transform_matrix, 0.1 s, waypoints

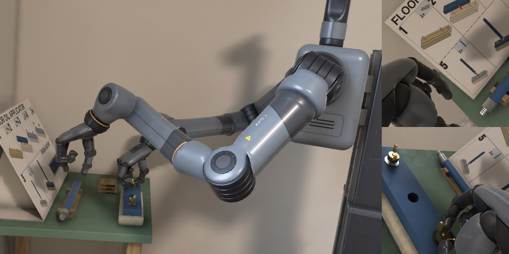R 578 -19 53, 0 0 -100, 65 76 0, 3, tips 17 31 107, 25 57 108, 6 44 68, -13 42 60. L 634 246 169, -1 -1 -100, -100 -7 1, 22, tips 17 -20 123, 26 -73 124, 6 -44 75, -13 -40 67. Base. Camera 93 1247 527, 23 -95 -19, -96 -26 11
right matrix: -0.756 0.655 -0.001 0.578 0.655 0.756 0.001 -0.019 0.001 0.000 -1.000 0.053; gripper: 0.003; thumb: 0.017 0.031 0.107; index: 0.025 0.057 0.108; middle: 0.006 0.044 0.068; ring: -0.013 0.042 0.060
left matrix: 0.070 -0.997 -0.008 0.634 -0.997 -0.070 -0.010 0.246 0.010 0.008 -1.000 0.169; gripper: 0.022; thumb: 0.017 -0.020 0.123; index: 0.026 -0.073 0.124; middle: 0.006 -0.044 0.075; ring: -0.013 -0.040 0.067
base: 0.000 0.000 0.000

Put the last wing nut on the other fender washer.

right matrix: -0.750 0.661 -0.001 0.578 0.661 0.750 0.000 -0.019 0.001 -0.001 -1.000 0.051; gripper: 0.005; thumb: 0.017 0.030 0.107; index: 0.025 0.058 0.108; ring: -0.014 0.042 0.060
left matrix: 0.077 -0.997 -0.007 0.633 -0.997 -0.077 -0.010 0.246 0.009 0.008 -1.000 0.168; gripper: 0.021
base: 0.000 0.000 0.001
